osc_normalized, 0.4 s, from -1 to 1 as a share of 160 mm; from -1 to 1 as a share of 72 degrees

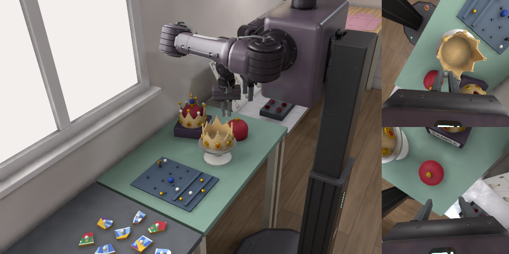R 351 -267 181, 0 0 -100, 71 -71 0, 66. L 341 -51 198, 0 0 -100, 86 51 0, 14. Base. Camera -296 1084 966, 49 -68 -54, -83 -56 -5

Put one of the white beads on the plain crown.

[0.001, 0.005, 0.001, 0.000, 0.000, 0.000, -0.19, -0.012, -0.019, -0.098, -0.001, 0.000, -0.017, 0.79, 0.000, 0.000, 0.000]
